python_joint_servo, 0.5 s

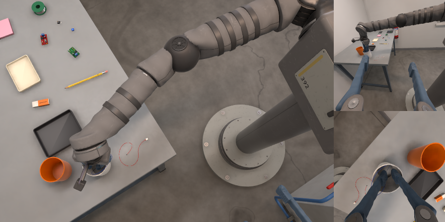R joints 83 4 -81 35 -132 91 -60, 763 -79 69, 22 5 -97, 88 -44 18, 13. L joints 7 32 31 141 -110 110 -73, 358 208 280, 36 -88 -32, -92 -27 -27, 124. Camera 563 75 1000, -9 -25 -96, -93 35 0
right.servo_j([1.446, 0.062, -1.418, 0.603, -2.306, 1.588, -1.048])
right.gripper.move(0.013)
left.servo_j([0.123, 0.564, 0.548, 2.459, -1.915, 1.924, -1.270])
left.gripper.move(0.124)

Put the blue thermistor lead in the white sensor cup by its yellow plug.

right.servo_j([1.515, 0.110, -1.437, 0.705, -2.295, 1.674, -1.033])
